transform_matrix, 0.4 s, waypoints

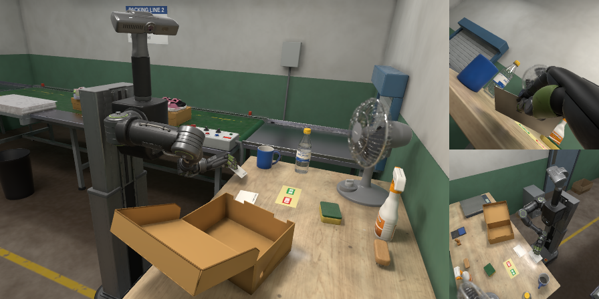R 355 201 910, 67 47 -58, 47 33 82, 0, tips 16 47 111, 24 59 112, 6 59 113, -11 57 111, -27 56 99. Camera 735 -868 1427, -34 87 -36, 92 38 4
matrix: -0.572 0.474 0.669 0.355 0.820 0.328 0.469 0.201 0.003 0.817 -0.577 0.910; gripper: 0.000; thumb: 0.016 0.047 0.111; index: 0.024 0.059 0.112; middle: 0.006 0.059 0.113; ring: -0.011 0.057 0.111; little: -0.027 0.056 0.099

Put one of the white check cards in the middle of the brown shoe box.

matrix: -0.550 0.544 0.634 0.382 0.835 0.357 0.419 0.200 0.002 0.760 -0.650 0.932; thumb: 0.020 0.069 0.100; index: 0.023 0.046 0.107; middle: 0.006 0.054 0.111; ring: -0.011 0.053 0.109; little: -0.027 0.057 0.099
